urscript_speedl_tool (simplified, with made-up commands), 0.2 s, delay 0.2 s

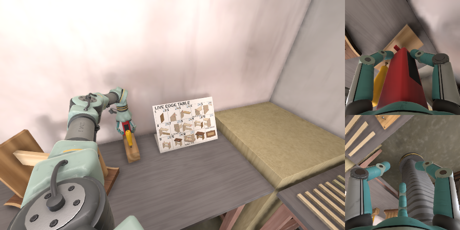R 566 335 -53, 0 100 0, -71 0 -71, 60, tips 0 -38 147, 33 19 146, -33 19 146. L -285 556 679, -3 100 0, -15 0 99, 44, tips 0 27 145, 21 -18 146, -34 -9 146. Base. Head 45 33. Camera 1553, 0 55 84, 100 0 0

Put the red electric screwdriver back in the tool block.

right: speedl(in_tool([0.000, 0.000, 0.000, 0.00, 0.00, 0.00]), a=5)
right: rq_move(147)
right: set_thumb([0.000, 0.000, 0.000])
right: set_index([0.000, 0.000, 0.000])
right: set_middle([0.000, 0.000, 0.000])
left: speedl(in_tool([0.000, 0.000, 0.000, 0.00, 0.00, 0.00]), a=5)
left: rq_move(115)
left: set_thumb([0.000, 0.062, 0.005])
left: set_index([0.069, -0.018, 0.000])
left: set_middle([-0.038, -0.047, 0.000])
set_base([0.000, 0.000, 0.00])
set_head([0.00, 0.00])
